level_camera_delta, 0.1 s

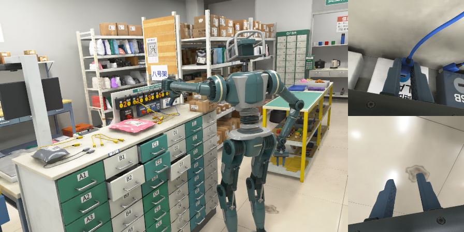R 806 931 1927, 1 100 -1, -99 1 13, 34. L -55 415 2114, -44 84 32, -59 -1 -81, 16. Base. Camera 1515, -1 24 97, 100 6 0

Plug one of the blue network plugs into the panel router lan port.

L493500505500500500484 B500500500
